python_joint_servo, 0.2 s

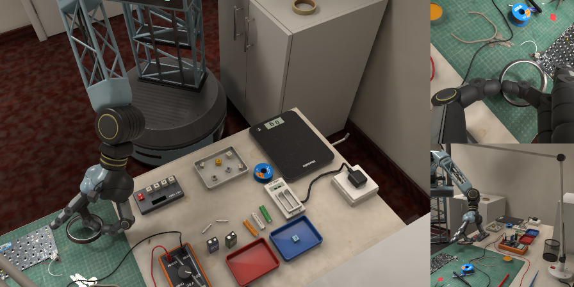R joints -10 61 23 73 104 -37 -17, 980 289 806, 59 -12 -80, 0 -99 15, 0, tips 0 -15 158, 30 102 174, 0 8 160, -30 107 171. Torso joints 435. Camera 1286 708 1657, -59 -21 -78, -29 96 -3
arm.servo_j([-0.174, 1.061, 0.405, 1.271, 1.813, -0.647, -0.288])
arm.gripper.move(0.000)
arm.move_thumb(0.000, -0.015, 0.158)
arm.move_index(0.030, 0.102, 0.174)
arm.move_middle(0.000, 0.008, 0.160)
arm.move_ring(-0.030, 0.107, 0.171)
torso.move(0.435)

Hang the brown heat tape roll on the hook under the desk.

arm.servo_j([-0.176, 1.065, 0.403, 1.270, 1.810, -0.644, -0.283])
arm.move_thumb(0.000, -0.011, 0.156)
arm.move_index(0.030, 0.107, 0.170)
arm.move_middle(0.000, 0.002, 0.157)
arm.move_ring(-0.030, 0.103, 0.173)
torso.move(0.459)
